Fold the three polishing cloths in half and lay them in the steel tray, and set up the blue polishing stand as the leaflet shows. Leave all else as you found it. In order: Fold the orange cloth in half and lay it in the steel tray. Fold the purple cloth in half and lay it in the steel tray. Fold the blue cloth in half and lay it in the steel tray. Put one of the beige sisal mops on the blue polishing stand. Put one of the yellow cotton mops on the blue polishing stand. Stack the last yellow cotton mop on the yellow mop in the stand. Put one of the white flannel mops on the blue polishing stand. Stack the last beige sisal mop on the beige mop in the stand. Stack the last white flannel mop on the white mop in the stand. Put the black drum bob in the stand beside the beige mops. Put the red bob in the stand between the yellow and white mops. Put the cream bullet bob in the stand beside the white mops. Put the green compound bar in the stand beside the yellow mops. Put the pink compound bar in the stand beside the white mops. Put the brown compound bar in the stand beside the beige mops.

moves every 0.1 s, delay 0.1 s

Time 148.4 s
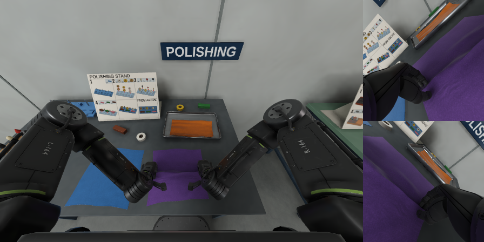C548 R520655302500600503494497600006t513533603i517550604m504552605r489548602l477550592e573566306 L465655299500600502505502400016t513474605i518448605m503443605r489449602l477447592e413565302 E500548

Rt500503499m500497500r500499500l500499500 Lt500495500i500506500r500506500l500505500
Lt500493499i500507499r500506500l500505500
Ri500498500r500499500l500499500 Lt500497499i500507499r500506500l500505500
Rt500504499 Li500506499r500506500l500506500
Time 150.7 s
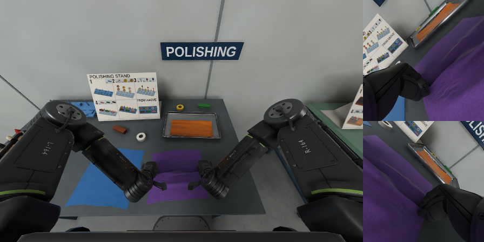C548 R520655302500600502494498600001t513534603i518547605m503548605r489544602l476546592e573565306 L465655299500600501505501400003t512468604i517457606m504447604r489457603l477455592e413565302 E500548

R500494501 L500494501
R500491502499500500500 L501491502m500501500
R500490502498500500500 L501490502499500500500t502488496l500501500
R500491502 L500491502r500501500e493494497
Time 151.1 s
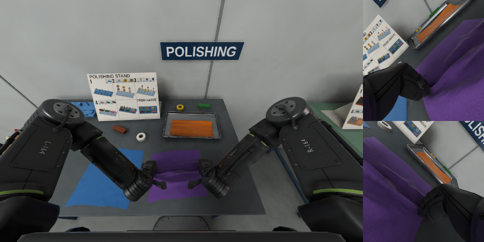C548 R520653302500600502495498600000t513534603i517547604m503547604r489543602l476545592e574564306 L465653300500600501505501400003t512468604i518457606m504448604r489457603l477455592e413563301 E500548

R500492502 L500492502499500500500i498510496m500501500e491498495
R500492503499500500500 L500492503e490498495
R500491504 L500491504i499510496l500501500e492494497
R501488507 L500488507e494487499
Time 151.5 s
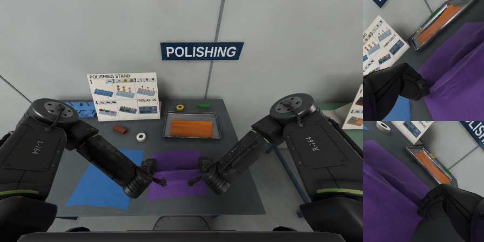C548 R521650303500600500495500600000t513534603i517547604m503547604r489543602l476545592e575561306 L465650301500600500505500400002t511467604i517456606m504449604r489458603l477456592e410562300 E500548

R501485509 L501485510
R501482510 L501482512
R501482510 L501482511
R500485508e503483499 L500485509
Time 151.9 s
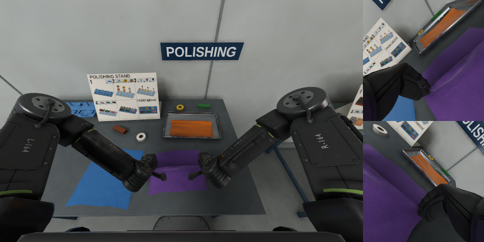C548 R521645307500600500495500600000t513534603i517547604m503547604r489543602l476545592e577556306 L465645304500600500505500400002t512467604i519456606m504449604r489458603l477457592e408557300 E500548

R500489506 L500489506
L500494503
R500497501 L500497501
hold
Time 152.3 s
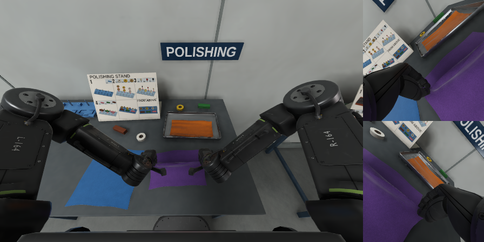C548 R521642309500600500494500600000t513534603i517547604m503547604r489543602l476545592e578551305 L465642307501600500505500400002t512467604i519456606m504449604r489458603l477457592e407553299 E500548

hold
R501493501 L501493501
R501485504 L501485504
R501474508500501500500 L501474508e496476496
R502467510 L502467511500501500500e495469494
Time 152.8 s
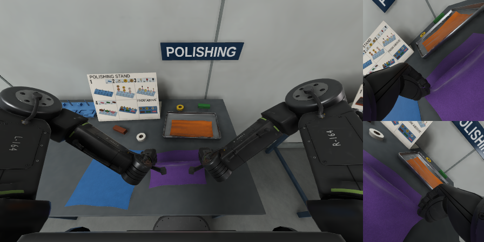C548 R521640310500600500495500600000t513534603i517547604m503547604r489543602l476545592e579549305 L465640307500600500505500400002t512467604i519456606m504449604r489458603l477457592e407552299 E500548

R503464512 L503464514e495465493
R504464515500501500500 L504464516e496466492
R505467518501501500500 L506466520500501500500
R507470522501501500500 L508469524501501500500
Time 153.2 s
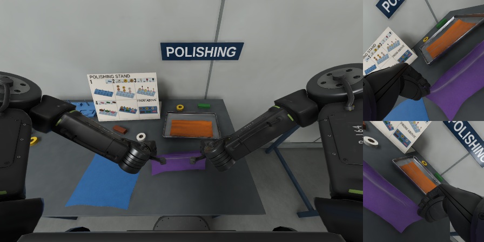C548 R522628314500600500496500600000t513534603i517547604m503547604r489543602l476545592e582539302 L466628312501600500504500400002t512467604i519456606m504449604r489458603l477457592e405541296 E500548

R510475526503501500500e518487486 L510474528503501500500
R513479529504501500500e522497486 L512479531505501500500
R514484531506502500500e524508488 L514484533506502500500
R516487532506502500500e522512489 L515488534506502500500
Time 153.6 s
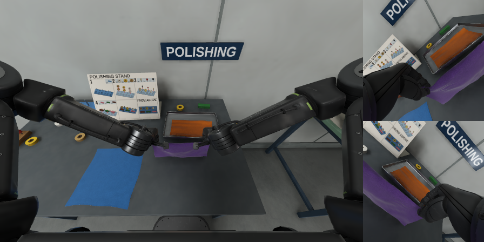C548 R525619323500600502497498600000t513534603i517547604m503547604r489543602l476545592e589533297 L469619322501600502503502400002t512467604i519456606m504449604r489458603l477457592e406533295 E500548

R516490533506502500500e522516490 L516490534505502500500
R516492533505501500500e517514492 L515492534505501500500e510509508
R515494534505501500500e513513494 L514493535505501500500e509512508
R513495534505501500500e510515496 L513494536505501500500
